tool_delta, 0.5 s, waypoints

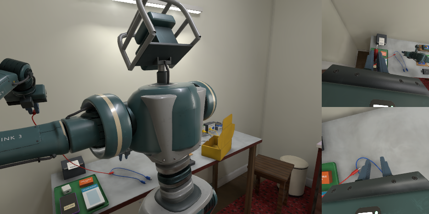R -259 557 1019, -25 89 38, 82 -1 58, 28. L -495 148 664, -32 72 61, 89 1 46, 10. Base. Camera 629, -1 23 97, 100 4 0

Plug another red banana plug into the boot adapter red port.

R512460496474491558503 L424497551499481501490 B500500500
